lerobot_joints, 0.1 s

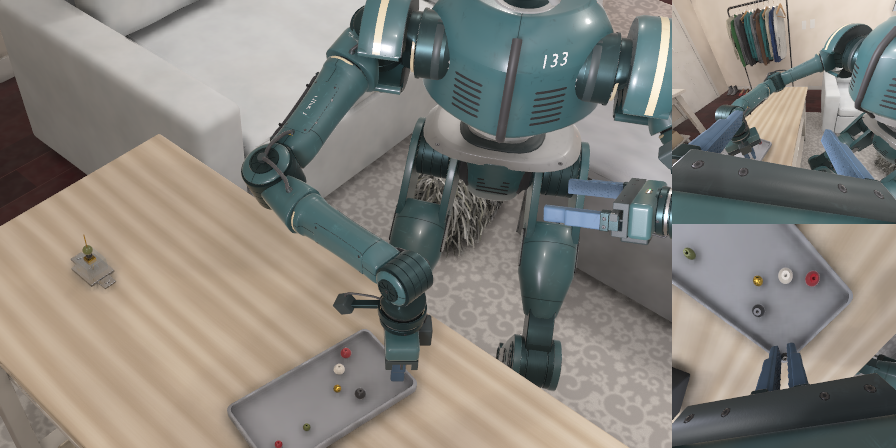R joints 68 23 -74 84 -110 95 134, 501 -92 47, 0 0 -100, -97 -24 0, 10. L joints 43 34 -12 111 -59 87 -57, 377 102 335, -20 -95 -24, -90 28 -33, 110. Torso joints 284. Base. Camera 1274 7 1119, -69 -18 -70, -25 97 0
{"right_j1.pos": 68.4, "right_j2.pos": 23.4, "right_j3.pos": -73.8, "right_j4.pos": 84.4, "right_j5.pos": -110.4, "right_j6.pos": 94.8, "right_j7.pos": 133.5, "right_grip.pos": 9, "left_j1.pos": 43.4, "left_j2.pos": 34.4, "left_j3.pos": -12.5, "left_j4.pos": 110.8, "left_j5.pos": -58.6, "left_j6.pos": 86.8, "left_j7.pos": -57.4, "left_grip.pos": 100, "t1.pos": 284.1, "forward.pos": 0.0, "left.pos": 0.0, "turn_left.pos": 0.0}

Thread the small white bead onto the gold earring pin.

{"right_j1.pos": 69.0, "right_j2.pos": 25.5, "right_j3.pos": -73.1, "right_j4.pos": 86.5, "right_j5.pos": -109.3, "right_j6.pos": 95.9, "right_j7.pos": 133.1, "right_grip.pos": 7, "left_j1.pos": 43.4, "left_j2.pos": 34.4, "left_j3.pos": -12.5, "left_j4.pos": 110.9, "left_j5.pos": -58.6, "left_j6.pos": 86.8, "left_j7.pos": -57.4, "left_grip.pos": 100, "t1.pos": 284.2, "forward.pos": 0.0, "left.pos": 0.1, "turn_left.pos": 0.0}
